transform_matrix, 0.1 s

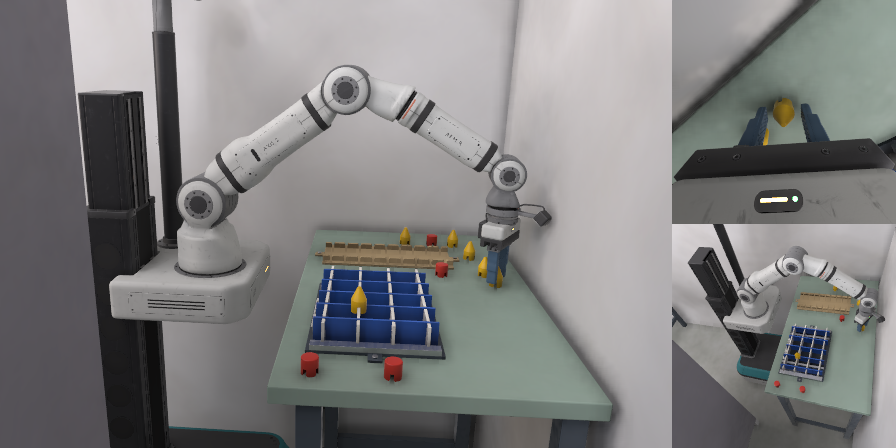R 708 -56 26, 0 0 -100, -53 -85 0, 44. Camera 423 -1237 458, -6 96 -27, 100 6 2
matrix: 0.850 -0.527 0.001 0.708 -0.527 -0.850 0.003 -0.056 -0.001 -0.003 -1.000 0.026; gripper: 0.044

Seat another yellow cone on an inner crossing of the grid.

matrix: 0.850 -0.527 0.001 0.708 -0.527 -0.850 0.003 -0.056 0.000 -0.003 -1.000 0.026; gripper: 0.005
